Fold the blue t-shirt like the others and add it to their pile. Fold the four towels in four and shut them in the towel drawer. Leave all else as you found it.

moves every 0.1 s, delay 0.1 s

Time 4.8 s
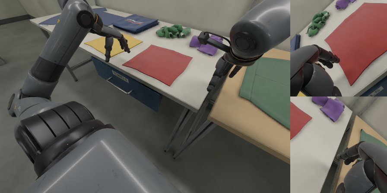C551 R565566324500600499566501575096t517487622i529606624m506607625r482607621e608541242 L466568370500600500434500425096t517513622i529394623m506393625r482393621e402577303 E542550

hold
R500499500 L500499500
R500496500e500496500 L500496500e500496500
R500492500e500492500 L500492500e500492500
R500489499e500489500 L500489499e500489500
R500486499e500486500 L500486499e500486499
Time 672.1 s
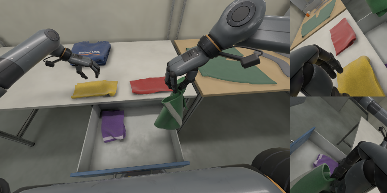C553 R531570313499600500400499491001t517533623i524550625m506552627r487547621e620521261 L424605368504600501403504474042t517482624i526424625m506424625r485424621e386558277 E495552

R534499502
R533499503
R531499503
R531505503
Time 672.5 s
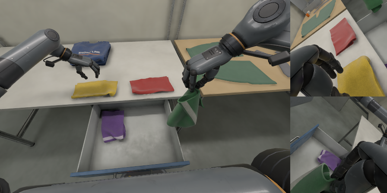C553 R545570314499600500400499491001t517533623i524550625m506552627r487547621e623525252 L423605368504600501403504474042t517482624i526424625m506424625r485424621e386558277 E495552

R530512503
R526520502
R521527502
R512529501
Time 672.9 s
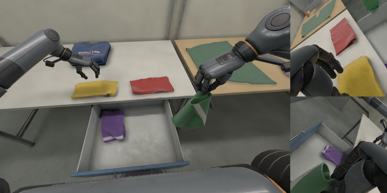C553 R556578315499600500400499491001t517533623i524550625m506552627r487547621e624528246 L423605368504600501403504474042t517482624i526424625m506424625r485424621e386558277 E495552

R504529501
R500528500
R499527500
R500522500
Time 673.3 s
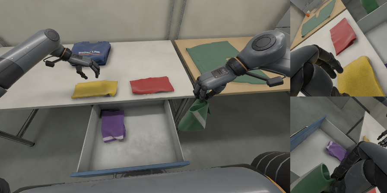C553 R558591315500600500400500491001t517533623i524550625m506552627r487547621e624528247 L424605368504600501403504474042t517482624i526424625m506424625r485424621e386558277 E495552

R500516499
R500508499
hold
hold
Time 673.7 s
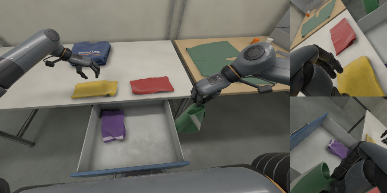C553 R558595315500600500400500491001t517533623i524550625m506552627r487547621e624528248 L423605368504600501403504474042t517482624i526424625m506424625r485424621e386558277 E495552

hold
hold
hold
hold
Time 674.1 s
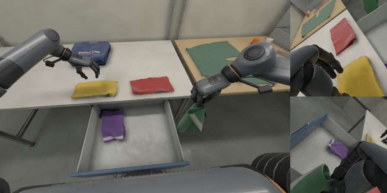C553 R558595315500600500400500491001t517533623i524550625m506552627r487547621e624528248 L423605368504600501403504474042t517482624i526424625m506424625r485424621e386558277 E495552

hold
hold
hold
hold
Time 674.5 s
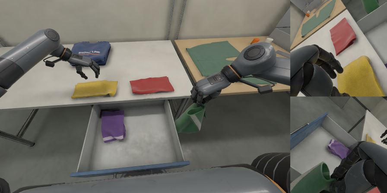C553 R558595315500600500400500491001t517533623i524550625m506552627r487547621e624528248 L424605368504600501403504474042t517482624i526424625m506424625r485424621e386558277 E495552

hold
hold
hold
hold
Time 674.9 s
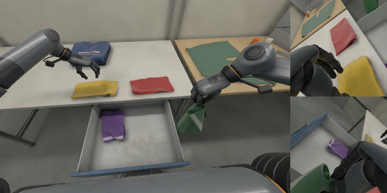C553 R558595315500600500400500491001t517533623i524550625m506552627r487547621e624528248 L424605368504600501403504474042t517482624i526424625m506424625r485424621e386558277 E495552

hold
hold
hold
hold
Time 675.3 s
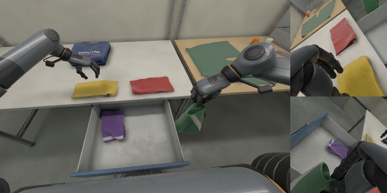C553 R558595315500600500400500491001t517533623i524550625m506552627r487547621e624528248 L424605368504600501403504474042t517482624i526424625m506424625r485424621e386558277 E495552

hold
hold
hold
hold
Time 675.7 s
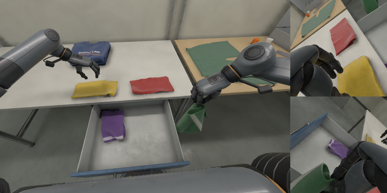C553 R558595315500600500400500491001t517533623i524550625m506552627r487547621e624528248 L424605368504600501403504474042t517482624i526424625m506424625r485424621e386558277 E495552

hold
hold
hold
hold
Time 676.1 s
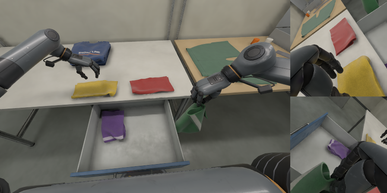C553 R558595315500600500400500491001t517533623i524550625m506552627r487547621e624528248 L424605368504600501403504474042t517482624i526424625m506424625r485424621e386558277 E495552

hold
hold
hold
hold
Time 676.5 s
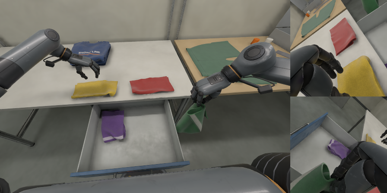C553 R558595315500600500400500491001t517533623i524550625m506552627r487547621e624528248 L424605368504600501403504474042t517482624i526424625m506424625r485424621e386558277 E495552

hold
hold
hold
hold
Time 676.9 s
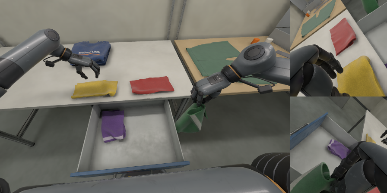C553 R558595315500600500400500491001t517533623i524550625m506552627r487547621e624528248 L424605368504600501403504474042t517482624i526424625m506424625r485424621e386558277 E495552

hold
hold
hold
hold
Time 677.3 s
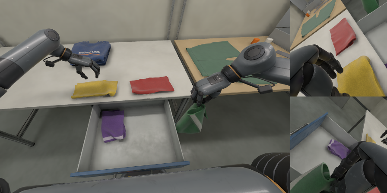C553 R558595315500600500400500491001t517533623i524550625m506552627r487547621e624528248 L424605368504600501403504474042t517482624i526424625m506424625r485424621e386558277 E495552

hold
hold
hold
hold
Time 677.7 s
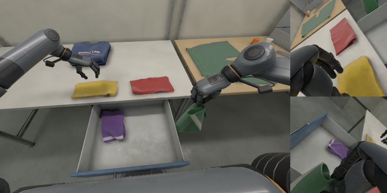C553 R558595315500600500400500491001t517533623i524550625m506552627r487547621e624528248 L424605368504600501403504474042t517482624i526424625m506424625r485424621e386558277 E495552

R495500500500500499500
R489500500500500498500
R483500499500499497500
R479501498500499496500
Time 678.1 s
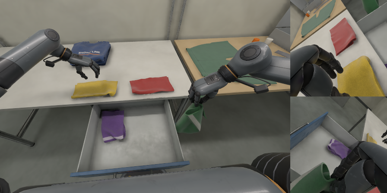C553 R553595315503600500400503491001t517533623i524550625m506552627r487547621e623527251 L424605368504600501403504474042t517482624i526424625m506424625r485424621e386558277 E495552

R475502498501500495500t505541479
R473502498501500495500
R472503498501500495500e492491525
R472504497501500495500
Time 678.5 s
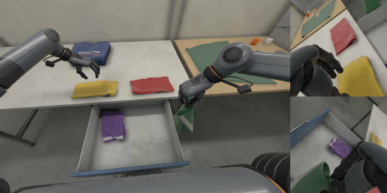C553 R542597314511599501401511491001t517533623i524550625m506551627r487547621e621525261 L423605368504600501403504474042t517482624i526424625m506424625r485424621e386558277 E495552

R473504497501500495500
R473505497500500495500
R473505498501500494500
R473506498501500493500
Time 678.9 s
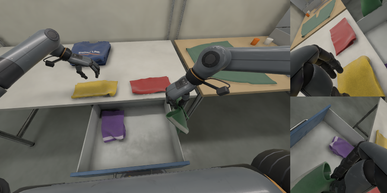C553 R531599313520598502402520491001t517533623i524550625m506551627r487547621e614520274 L423605368504600501403504474042t517482624i526424625m506424625r485424621e386558277 E495552

R472509498501500493500
R473510497501500493500
R473511497501499493500
R474513497501499493500
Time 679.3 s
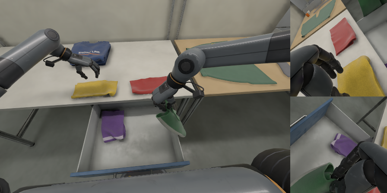C553 R519603312531595503405531491001t517532623i524550625m506551626r487547621e602515289 L424605368504600501403504474042t517482624i526424625m506424625r485424621e386558277 E495552

R475514497501500493500
R476514497501500493500
R478515497501500493500
R479517498501500494500e460495520
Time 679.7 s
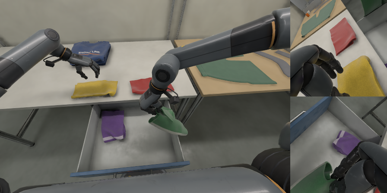C553 R510610311542591504410542491001t517532623i524550625m506551626r487547621e585512301 L424605368504600501403504474042t517482624i526424625m506424625r485424621e386558277 E495552

R480519498501500495500e461498517
R481521497501500495500
R483522497501500494500
R484523498501500494500
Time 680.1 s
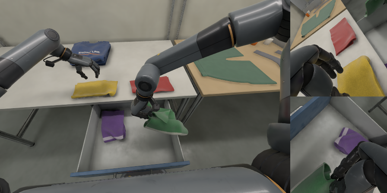C553 R502619310550587504414550492001t517532624i524550625m506551626r487547621e568513308 L424605368504600501403504474042t517482624i526424625m506424625r485424621e386558277 E495552

R486524498500500495500
R489524499500499497500
R491524499501499498500
R493525499501500498500
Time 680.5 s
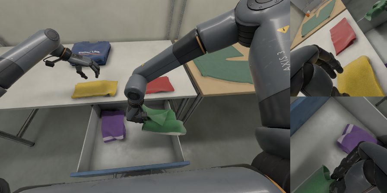C553 R497629310555583505417556492001t517532624i524549625m506550626r487547621e556519312 L424605368504600501403504474042t517482624i526424625m506424625r485424621e386558276 E495552

R494526499500500498500
R493527499500500499500
R493527499501500499500
R494526499501500498500
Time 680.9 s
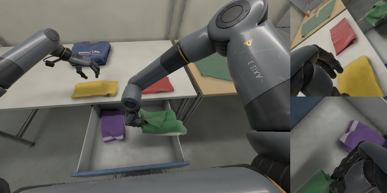C553 R494641309558582505419558492001t517532624i524549625m506550626r487547621e547526315 L424605368504600501403504474042t517482624i526424625m506424625r485424621e386558276 E495552

R493526499
R492526498
R492523499
R493520499
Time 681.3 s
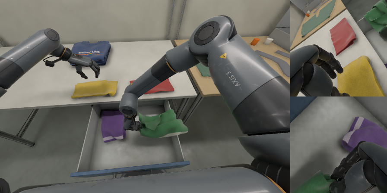C553 R491652309559581505420559493001t517532624i524549625m506550626r487547621e540535316 L424605368504600501403504474042t517482624i526424625m506424625r485424621e386558276 E495552

R495516499
R497511500
R498505499
R499501500
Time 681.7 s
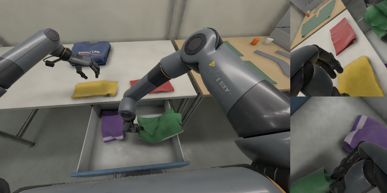C553 R489658309559581506420559493001t517532624i524549625m506550626r487547621e538539316 L424605368504600501403504474042t517482624i526424625m506424625r485424621e386558277 E495552

hold
hold
hold
hold
